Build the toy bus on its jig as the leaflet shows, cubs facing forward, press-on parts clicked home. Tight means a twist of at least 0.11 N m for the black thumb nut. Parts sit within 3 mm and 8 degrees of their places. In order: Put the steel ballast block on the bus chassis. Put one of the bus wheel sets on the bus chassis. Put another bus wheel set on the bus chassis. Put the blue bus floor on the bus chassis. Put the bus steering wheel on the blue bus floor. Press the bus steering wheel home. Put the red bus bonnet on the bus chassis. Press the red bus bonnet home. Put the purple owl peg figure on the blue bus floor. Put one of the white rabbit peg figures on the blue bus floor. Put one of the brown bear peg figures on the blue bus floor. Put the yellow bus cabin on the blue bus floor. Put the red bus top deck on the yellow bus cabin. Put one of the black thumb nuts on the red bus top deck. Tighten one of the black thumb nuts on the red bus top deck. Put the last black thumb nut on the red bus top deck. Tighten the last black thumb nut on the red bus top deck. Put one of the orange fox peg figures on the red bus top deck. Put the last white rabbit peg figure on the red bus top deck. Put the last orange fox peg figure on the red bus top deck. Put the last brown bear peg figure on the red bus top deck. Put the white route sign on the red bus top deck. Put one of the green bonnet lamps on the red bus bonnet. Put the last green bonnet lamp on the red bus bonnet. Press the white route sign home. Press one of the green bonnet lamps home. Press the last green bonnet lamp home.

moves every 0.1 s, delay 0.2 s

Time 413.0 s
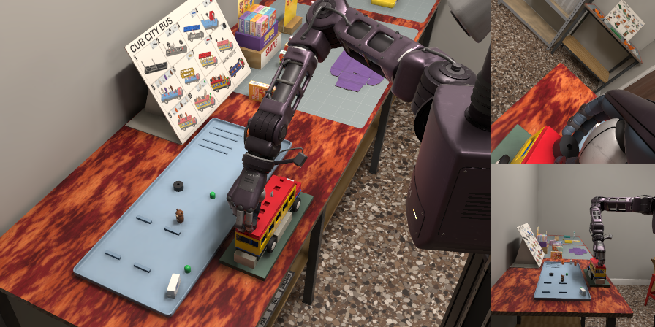C541 R504718449500600500451500413019t512522604i520554605m505554605r492536547l482535543e546640516

R500499499500542500500
R499499499500543500500
R499500499500543500500
R500500499501543500500t504513497i499496499e483520486
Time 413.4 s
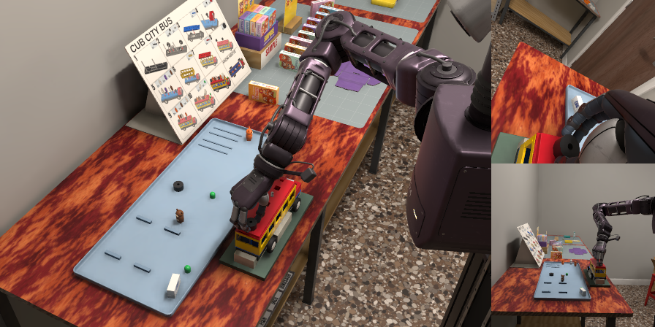C541 R504718449500600500416500446019t512522604i520554605m505555605r492536547l482535543e552651518

R500499499501539500500
R500499499501526501500
hold
hold
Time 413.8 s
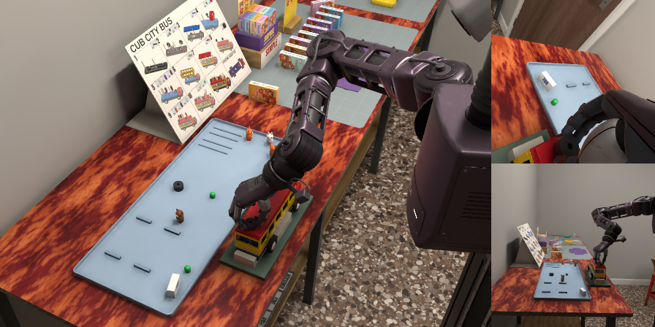C541 R504718449500600499400500504019t513523604i520554605m505555605r492536547l482535543e545660512

Rt503511497
Rt501505499i500498500m500498500
Rt500499500i500501500m500501500
Rt500498500i500502500m500502500
Rt500496500i500504500m500504500
